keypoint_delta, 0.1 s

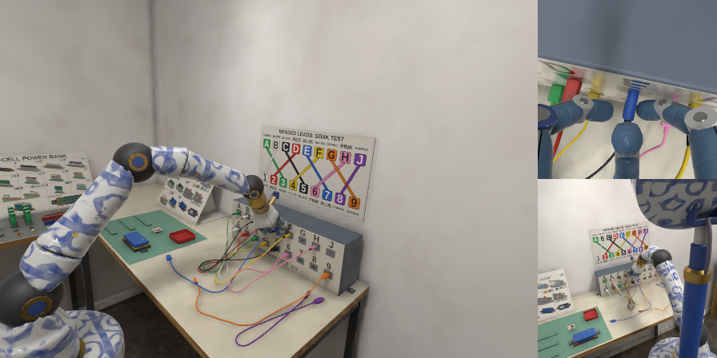R 39 434 936, 31 82 49, 52 29 -81, 26, tips 0 -23 137, 16 9 143, 18 -11 96. Base. Camera 561, 1 24 97, 100 -6 0

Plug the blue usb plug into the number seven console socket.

R490494491510506485490495516t500510495i495497490m475515534
